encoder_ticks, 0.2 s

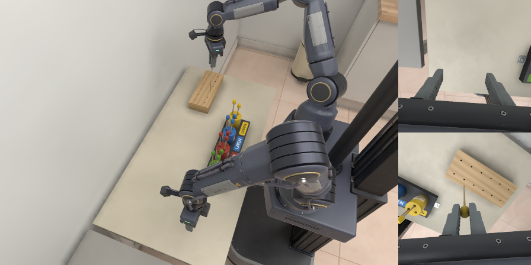R joints 24 34 33 85 -40 72 -15, 516 -272 255, 1 0 -100, 57 -82 1, 14. L joints 11 20 -13 119 -24 36 -4, 359 343 147, 0 0 -100, 0 -100 0, 70. Torso joints 582. Base. Camera 252 635 1023, 19 -56 -80, -94 -35 2
2321,2430,2425,3014,1591,2871,1873,14,2171,2279,1897,3400,1774,2455,2005,70,582,0,0,2048

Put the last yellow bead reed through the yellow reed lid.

2325,2359,2453,3123,1618,2853,1855,10,2171,2279,1897,3399,1774,2455,2005,70,582,0,0,2048
